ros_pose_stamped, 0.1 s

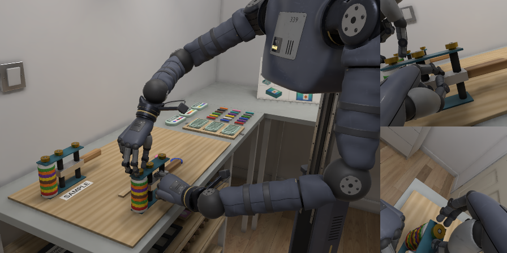R 506 -38 997, 0 -1 -100, 70 71 0, 28, tips 14 25 125, 24 68 125, 6 68 126, -10 42 58, -22 41 53. L 416 -59 892, 4 -69 -72, -64 54 -54, 0, tips 33 -78 94, 29 -110 121, 6 -40 64, -10 -37 59, -22 -38 54. Camera 623 767 1423, -29 -89 -35, -96 29 4
right_pose: {position: {x: 0.5063, y: -0.0383, z: 0.9965}, orientation: {x: 0.378, y: 0.926, z: -0.004, w: 0.004}}
right_gripper: {position: 0.0278}
right_thumb: {thumb_x: 0.0143, thumb_y: 0.0251, thumb_z: 0.1248}
right_index: {index_x: 0.0239, index_y: 0.0679, index_z: 0.1253}
right_middle: {middle_x: 0.0062, middle_y: 0.0679, middle_z: 0.1255}
right_ring: {ring_x: -0.0100, ring_y: 0.0425, ring_z: 0.0575}
right_little: {little_x: -0.0219, little_y: 0.0410, little_z: 0.0525}
left_pose: {position: {x: 0.4159, y: -0.0589, z: 0.8925}, orientation: {x: 0.324, y: -0.870, z: 0.354, w: 0.111}}
left_gripper: {position: 0.0000}
left_thumb: {thumb_x: 0.0325, thumb_y: -0.0783, thumb_z: 0.0943}
left_index: {index_x: 0.0286, index_y: -0.1096, index_z: 0.1209}
left_middle: {middle_x: 0.0055, middle_y: -0.0401, middle_z: 0.0639}
left_ring: {ring_x: -0.0097, ring_y: -0.0373, ring_z: 0.0588}
left_little: {little_x: -0.0222, little_y: -0.0376, little_z: 0.0545}

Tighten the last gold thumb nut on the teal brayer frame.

right_pose: {position: {x: 0.5078, y: -0.0392, z: 0.9954}, orientation: {x: 0.212, y: 0.977, z: -0.003, w: 0.001}}
right_gripper: {position: 0.0285}
right_thumb: {thumb_x: 0.0143, thumb_y: 0.0254, thumb_z: 0.1248}
right_index: {index_x: 0.0239, index_y: 0.0675, index_z: 0.1253}
right_middle: {middle_x: 0.0062, middle_y: 0.0685, middle_z: 0.1255}
right_ring: {ring_x: -0.0100, ring_y: 0.0409, ring_z: 0.0629}
right_little: {little_x: -0.0214, little_y: 0.0401, little_z: 0.0563}
left_pose: {position: {x: 0.4139, y: -0.0563, z: 0.8789}, orientation: {x: 0.330, y: -0.876, z: 0.333, w: 0.116}}
left_thumb: {thumb_x: 0.0329, thumb_y: -0.0781, thumb_z: 0.0943}
left_index: {index_x: 0.0225, index_y: -0.0836, index_z: 0.1259}
left_middle: {middle_x: 0.0056, middle_y: -0.0401, middle_z: 0.0638}
left_ring: {ring_x: -0.0097, ring_y: -0.0374, ring_z: 0.0586}
left_little: {little_x: -0.0216, little_y: -0.0368, little_z: 0.0548}
